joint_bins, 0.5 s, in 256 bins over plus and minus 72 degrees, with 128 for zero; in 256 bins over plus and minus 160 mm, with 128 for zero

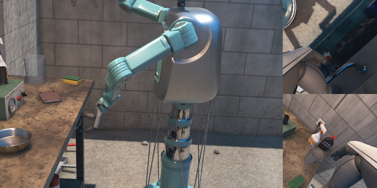R joints 105 30 -53 86 65 -109 44, 534 -190 599, 0 0 -100, 100 0 0, 96, tips 15 -12 123, 21 106 124, 4 106 125. L joints 66 17 -121 81 15 -55 -68, 517 121 47, 97 0 -26, 26 0 97, 35, tips 15 -22 124, 21 -72 125, 4 -72 125. Torso joints 385. Camera 214 1714 799, 0 -94 -34, -100 -2 5

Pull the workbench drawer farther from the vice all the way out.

128 128 128 128 128 128 128 255 128 128 128 128 128 128 128 128 128 128 127 128 126 129 129 127 72 128 125 128 128 131 128 128 132 128 128
